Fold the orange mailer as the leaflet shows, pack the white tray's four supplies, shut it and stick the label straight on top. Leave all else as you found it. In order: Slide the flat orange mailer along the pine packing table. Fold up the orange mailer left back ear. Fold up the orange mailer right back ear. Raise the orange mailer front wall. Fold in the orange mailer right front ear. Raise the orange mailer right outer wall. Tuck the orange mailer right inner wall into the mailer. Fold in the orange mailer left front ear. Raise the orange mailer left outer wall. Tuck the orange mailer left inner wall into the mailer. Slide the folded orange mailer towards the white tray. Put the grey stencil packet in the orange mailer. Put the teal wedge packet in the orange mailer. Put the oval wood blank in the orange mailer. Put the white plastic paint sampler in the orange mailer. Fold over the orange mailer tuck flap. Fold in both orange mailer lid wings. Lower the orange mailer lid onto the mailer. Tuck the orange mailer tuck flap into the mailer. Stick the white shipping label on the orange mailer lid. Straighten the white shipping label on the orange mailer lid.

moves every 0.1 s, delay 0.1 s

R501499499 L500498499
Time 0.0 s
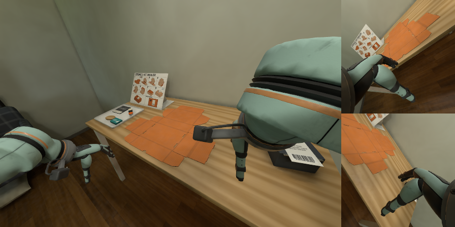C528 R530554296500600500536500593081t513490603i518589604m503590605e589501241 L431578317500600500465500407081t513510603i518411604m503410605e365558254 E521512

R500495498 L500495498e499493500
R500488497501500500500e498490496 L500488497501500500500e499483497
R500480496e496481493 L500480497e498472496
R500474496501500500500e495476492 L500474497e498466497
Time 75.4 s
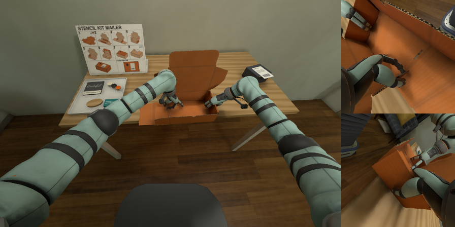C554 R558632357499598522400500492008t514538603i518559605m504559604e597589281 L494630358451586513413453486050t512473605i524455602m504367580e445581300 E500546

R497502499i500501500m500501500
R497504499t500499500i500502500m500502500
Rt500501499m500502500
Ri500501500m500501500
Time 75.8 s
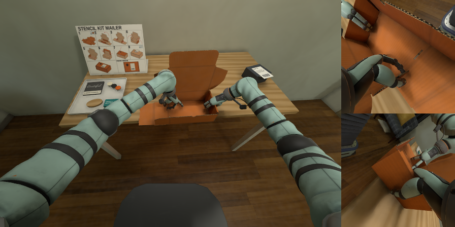C554 R557633357498597522400500492015t514533604i518560605m504560604e597590282 L494630358451586513413453486050t512473605i524455602m504367580e445581300 E500546

Rt500503499i500499500m500498500
Ri500497500m500497500
Rt499498500i499499500m500500501
Rt499497500i499496500m500497501
Ri500496500
R501502500t499498500m500496500
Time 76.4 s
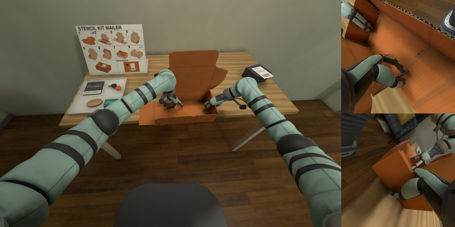C554 R557633357498597522400500492014t514531604i517557605m504558605e597590282 L494630358451586513413453486050t512473605i524455602m504367580e445581300 E500546

Rt499498500i500501500m500496500
R502500499t500503499i500498499m500499499
R502499499t501514495i499490497m500496498
R503499500t503524490i499483495m500492497
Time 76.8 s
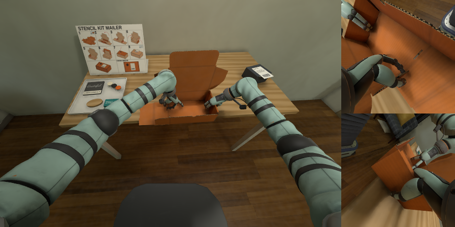C554 R557633357498597522400500492013t513531604i518557605m504557605e597590282 L495630358451586513413452486050t512473605i524455602m504366579e445581300 E500546

R503498500t503524488i499482493m500490496
R503497499i499482493
Ri500481493m500490496
R502497500
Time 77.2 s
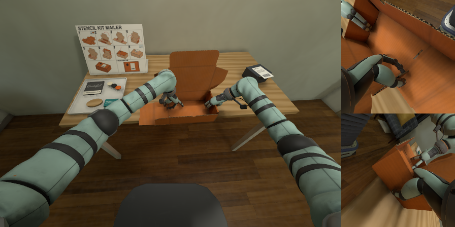C554 R558632357498598522400500492007t513535603i517555605m503556605e597590281 L495630358451586513413452486050t512473605i524455602m504366579e445581300 E500546

hold
R502497499t502521489
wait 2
R502497499
R503496499
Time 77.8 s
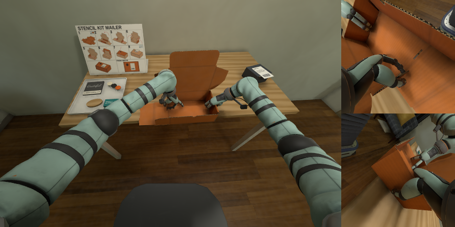C554 R558632357498597522400500492007t514535603i520555605m503555605e597590281 L495630358451586513413452486050t512473605i524455602m504366579e445581300 E500546

hold
R503495500
R503495500
R503495500
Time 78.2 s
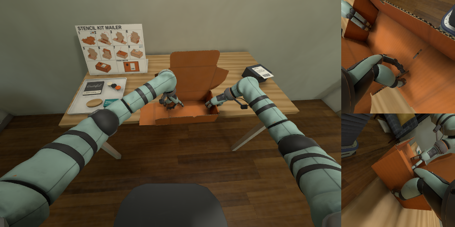C554 R558632357498598522400500492006t514535603i520554605m503554605e597589281 L495630358450586513413452486050t512473605i524455602m504365578e445581300 E500546

R502494499
hold
hold
R500497499t501517492i498486495m500493497
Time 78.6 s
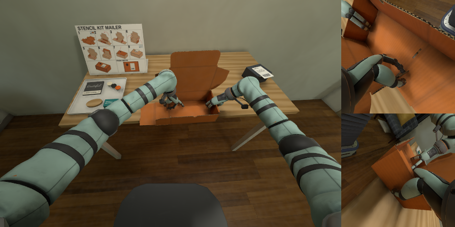C554 R559632356498598522400500492006t514535603i520554605m503554605e598589281 L495630358450586513413452486050t512473605i524455602m505365577e445581300 E500546

R500499499t500506498i499495499m500498499
R499501499t500499500i500501500m500501500
R499503500t500499500i500501500m500502500
Ri500501500
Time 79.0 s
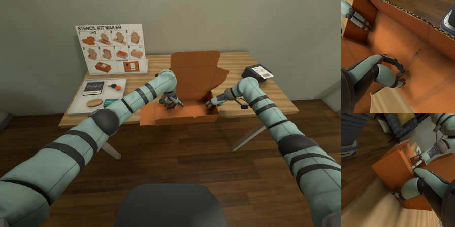C554 R558633357498597522400500492010t514533603i520555605m503555605e597590281 L495630358450586513414452486050t512473605i524455602m504365577e445581300 E500546

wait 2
Rt499496501i498501500m500496501
R501502499
hold
Rt500503499i499497499m500499499
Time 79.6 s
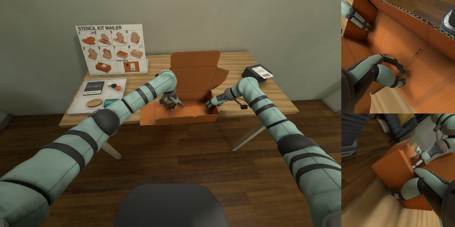C554 R559633357498598522400500492013t513530604i518556605m503554606e597590282 L495630358450586513414452486051t512473605i524455602m505365577e445581300 E500546

R502501500t501515494i500489497m500496497
R502500500t503525489i499483494m501492496
R503499500t503524488i499483494m501491496
R503498500t502521489
R503497499i500483493m500490496
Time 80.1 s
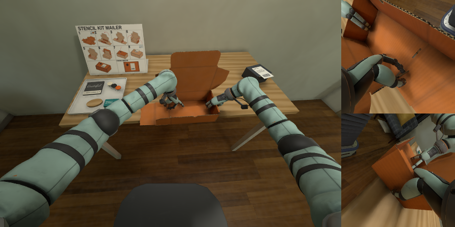C554 R559633357498598522400500492006t514535603i517554605m504554605e597589281 L495630358450586513414452486051t512473605i524455602m505365576e445581300 E500546

R503496499
hold
hold
hold
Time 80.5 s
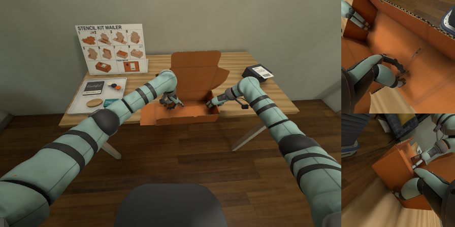C554 R559632357499598522400500492005t513536602i517553604m503554605e598589281 L495630358450586513414452486051t512473605i524455602m505364576e445581300 E500546

R502496500
R503496500
R503495499
hold
R502494500
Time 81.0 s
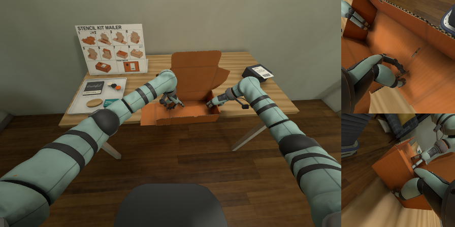C554 R560632357499598522400501492005t513536602i517553604m503554605e598589281 L495630357450586513414452486051t512473604i524455602m505364576e445581300 E500546

R502494500
hold
R501494499
hold
hold
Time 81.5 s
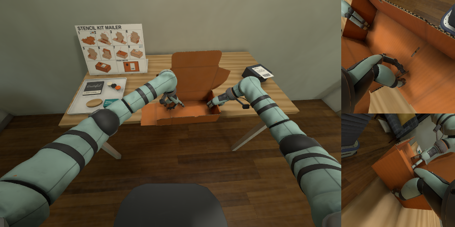C554 R560632357499598522400501492005t513536602i517553604m503554605e598589281 L495630357450586513414452487051t512473604i525455602m505364575e445581300 E500546

R500497499t502515493i500487496m500493497
R500499499t501505498i500496499m500498499
R500500499t500499500i500501500m500501500
R500502499t500499500i499501500m500501500
Ri500501500m500501500
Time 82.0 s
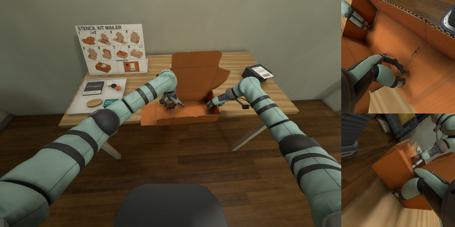C554 R560633357498598522400500492008t513534603i518555605m503555605e598589281 L495630358450586513414451486051t512472604i524455602m505364575e445581300 E500546

R500502500
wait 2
Rt499495501i500499500m500497500
R501502499i500497500m500495500
hold
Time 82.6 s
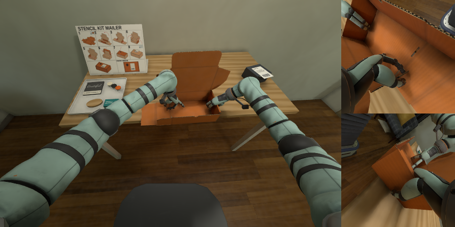C554 R560633357498598522400500492011t513532603i518555605m503555605e597589281 L495630358450586513414451486051t512472604i524455602m505364575e445581300 E500546

R502502500t500497501i500500501m500499500
R503501500t501509497i500495498m500497498
R503500500t502520492i500488495m500493496
R503499500t503527487i499482492m501489495
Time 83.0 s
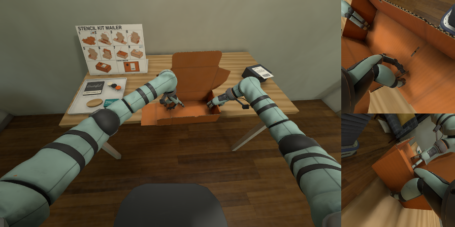C554 R560633357498598522400500492007t513534602i518553605m503554605e598589281 L495630358450586513414451486051t512472604i524455602m505364575e446581300 E500546

R503498499t503521490
R503497499
R503497500i500484494
R503497500
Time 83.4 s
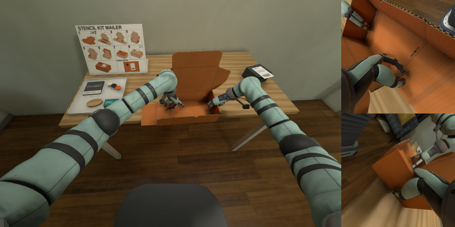C554 R561632357499598522400501492004t514536602i518552604m504553605e598589281 L495630358450586513414451487051t512472604i524455602m506364575e446581300 E500546

R503497499
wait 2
R501497499t502515493i499488496m500492497
R499497499t500505498i500496499m500497499
R498497500t500499500i500501500m500501500
R497497501501500500500t500499500i500502500m500502500
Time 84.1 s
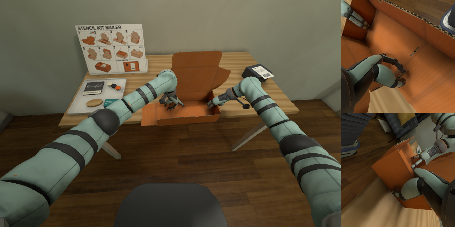C554 R560632357499598522400500492006t514534603i518553605m504553605e598589281 L495630358450585513414451487051t512472604i524455602m506364575e445581300 E500546

R497498505509500500500t500499500i500502500m500502500
R498500510517501499500t500499500i500502500m500503500e498515488
R498501512520501498500t499493500i500506500m500506500
R498502511519501499500t499482501i500513500m500511500
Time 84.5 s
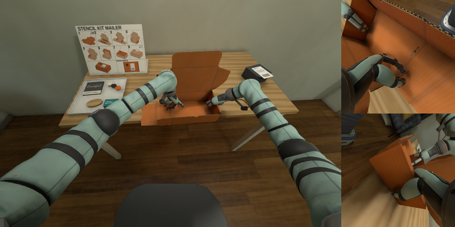C554 R560632362500591542400503494013t514531603i518557605m504557605e597594277 L495630358450586513414451486051t512472604i524455602m506364575e445581300 E500546

R499505507513501499500t499475500i499520499m500516499
R501509504t499476501i499525498m499516500
R501513503502500500500i499521498m499514500
R501515502i500506500m499510499
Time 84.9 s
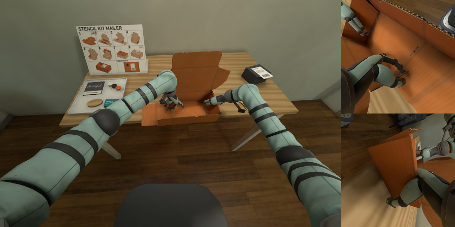C554 R559632365501585552400504495061t513506604i517583604m504576605e597597276 L495630358450585513414451486050t512472604i524454602m506364575e446581301 E500546

R502515502t500497500i500495501m500505499 Lm497510513
Ri500490502m500499500 Lm495511514
Lm494511514
Ri500495501m500496501 Lm495511514
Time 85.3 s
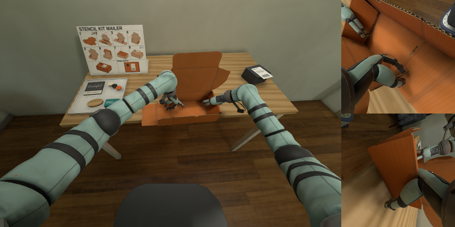C554 R559633365502586551400505496063t512503604i517578605m503579605e597597277 L495631359450585513414451487051t512472604i524454602m503363574e447581302 E500546

Ri501496500 L497504501t502493498i493512494m497522522
R504510502m500498500 L499495502t501506500i495497502m501554531
R504506502 L501484502i494492503m502559530
R503505502i500498500 L501486501
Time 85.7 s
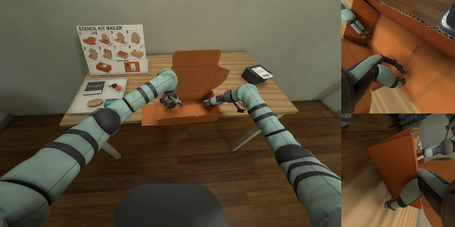C554 R560632365502586551400505496060t512503604i518575605m503576605e597596276 L495627358447584513415449488036t512475604i521451604m502402602e447579302 E500546

L502492501t501505500
L499486497500497500500t500504500m500510501
L496476493501493494500t500504500m500512500
L495474494501488489500i500499500m500512500
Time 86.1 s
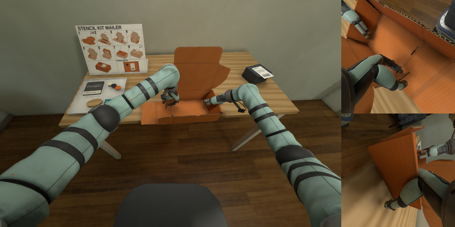C554 R559632365502586552400505495060t512503604i518575605m503576605e597596275 L494620356448585510415450483031t513480604i518446605m504426605e444578302 E500546

L495477496502485485500m500512500
R501505499i499500500 L495480496502484482500t501494499i500498500m499500500
L495481496502484482500t500501500i500494500m500505500
L497487497501489488500t500501500
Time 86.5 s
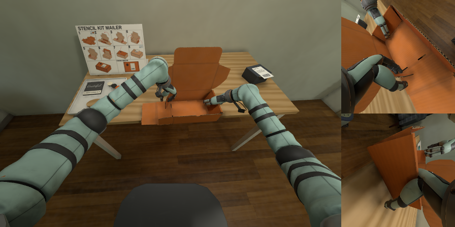C554 R560632365502586552400505495060t512503604i517575605m503576605e597596275 L493612354469595503412473461027t513479604i518444605m503434605e433581300 E500546

hold
hold
hold
R501504495495499501500t500502500i501500500m500498500 L527499501503508495500
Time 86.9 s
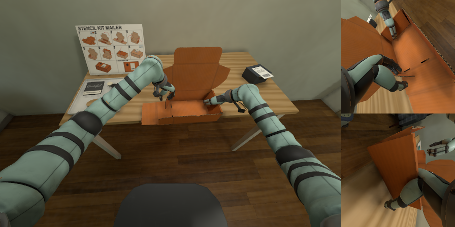C554 R560632365502586552400505495060t512503604i517575605m503576605e597596275 L493611354472596502413476458029t513482604i518440605m504439605e431582299 E500546

R500504492489499501500t500505500m500495500 L553499503506518490500
R500503491487499501500 L562500503507521489500
R500501490486499501500t500505500m500495500 L559505503507521490500e536494502
R499500490486500501500t500505500m500501500 L544524503506516492500e529500498
